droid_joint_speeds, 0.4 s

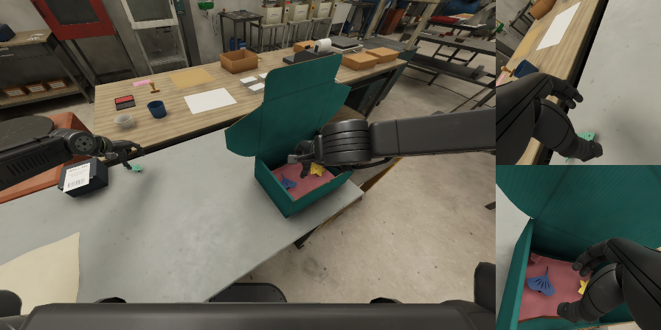R joints 120 52 -118 139 -119 72 -87, 430 -149 212, 0 -1 -100, 100 0 0, 45, tips 13 10 104, 20 68 105, 5 68 105, -8 34 56, -18 33 50. L joints 94 74 -112 86 93 -35 0, 554 435 100, 0 0 -100, -98 21 0, 57, tips 13 -5 105, 20 -75 106, 5 -74 106, -8 -34 56, -18 -33 50. Torso joints 761. Base. Head 0 50. Camera 131 1 576, 64 0 -77, 0 -100 0

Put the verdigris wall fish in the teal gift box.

[0.00, 0.00, 0.00, 0.00, 0.00, 0.00, 0.00, 0.44, 0.000, 0.000, 0.000, 0.000, 0.000, 0.000, 0.000, 0.000, 0.000, 0.000, 0.000, 0.000, 0.000, 0.000, 0.000, -0.34, -0.22, 0.18, -0.63, 0.63, 0.06, -0.76, 0.29, 0.000, 0.000, 0.000, 0.000, 0.000, 0.000, 0.000, 0.000, 0.000, 0.000, 0.000, 0.000, 0.000, 0.000, 0.000, 0.000, 0.000, 0.000, 0.000, 0.00, 0.00]
